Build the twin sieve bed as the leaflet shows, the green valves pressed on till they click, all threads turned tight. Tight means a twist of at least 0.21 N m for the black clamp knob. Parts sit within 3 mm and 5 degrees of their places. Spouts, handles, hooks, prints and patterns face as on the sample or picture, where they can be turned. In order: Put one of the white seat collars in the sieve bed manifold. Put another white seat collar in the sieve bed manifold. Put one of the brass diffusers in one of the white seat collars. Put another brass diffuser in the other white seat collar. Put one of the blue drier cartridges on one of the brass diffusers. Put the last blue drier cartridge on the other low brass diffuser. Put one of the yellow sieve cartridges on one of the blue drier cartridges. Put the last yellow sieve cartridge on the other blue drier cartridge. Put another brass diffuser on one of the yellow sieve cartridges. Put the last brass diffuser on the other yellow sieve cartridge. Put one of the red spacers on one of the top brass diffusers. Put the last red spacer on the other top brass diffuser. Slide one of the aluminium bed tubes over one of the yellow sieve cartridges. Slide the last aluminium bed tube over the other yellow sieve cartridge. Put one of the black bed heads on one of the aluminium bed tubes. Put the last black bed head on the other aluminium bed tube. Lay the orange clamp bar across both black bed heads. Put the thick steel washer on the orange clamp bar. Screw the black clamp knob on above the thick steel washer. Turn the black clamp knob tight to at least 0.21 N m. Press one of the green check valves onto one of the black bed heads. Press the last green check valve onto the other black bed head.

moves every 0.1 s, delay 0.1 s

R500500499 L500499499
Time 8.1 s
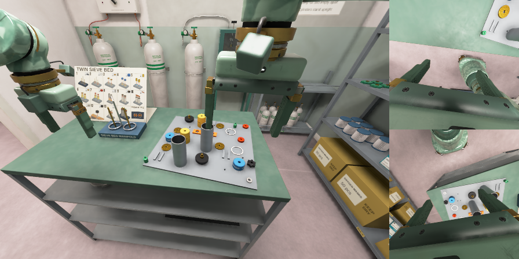C537 R526545303500600499402500522110e588497267 L420563326500600499598500478110e375525272 E512537

B501502500
B503508501
B505516502
L498501501 B508525504
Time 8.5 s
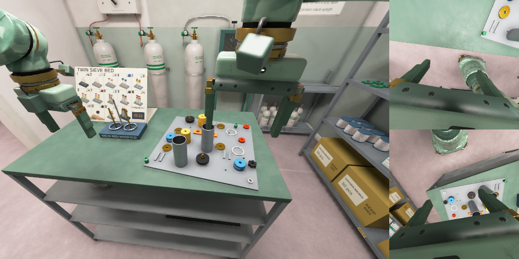C537 R526545303500600499402500522110e587498267 L420563326500600499598500479110e374525272 E512537

B510534505
B513541506
B515547507
B517553508
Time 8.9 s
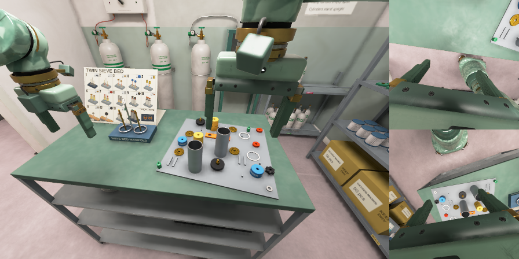C537 R526545303500600499402500522110e588498267 L420563326500600499598500478110e375525272 E512537

B518559508
R499499500 B520563509
B521566510
B522568510
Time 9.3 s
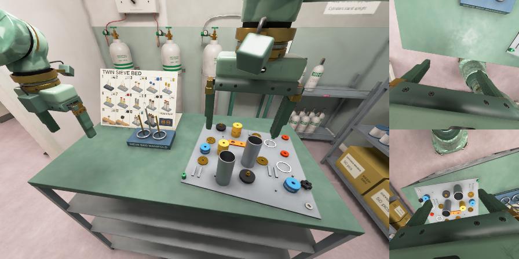C537 R526545303500600499402500522110e588497267 L420563326500600499598500478110e375525272 E512537

B522569509
B522570510
B521569510
B521567510
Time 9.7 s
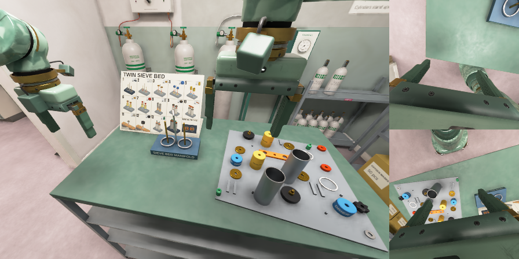C537 R526545303500600499402500522110e588497267 L420563326500600499598500478110e375525272 E512537

B520564509
B519559508
B517554508
B515548507
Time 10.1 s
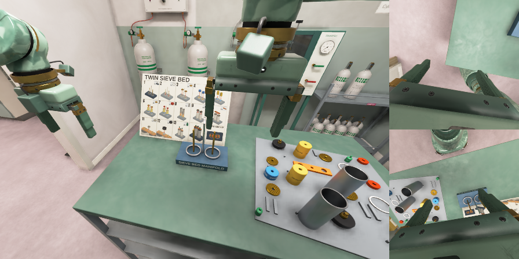C537 R526545303500600499402500522110e588497267 L420563326500600499598500478110e375525272 E512537

B513542506
B511535505
B509527504
B506519503
